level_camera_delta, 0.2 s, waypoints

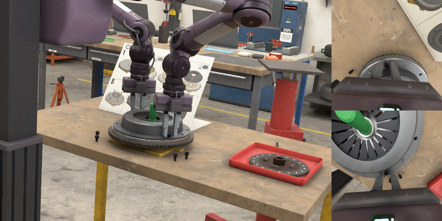R 50 423 1410, 0 100 1, 98 0 21, 20. L -64 424 1623, 0 100 0, 98 0 21, 20. Base. Camera 1296, 2 24 97, 100 -9 0

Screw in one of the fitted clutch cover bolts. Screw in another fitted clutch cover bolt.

R502500501499445499500 L498500499500444500500 B500500500
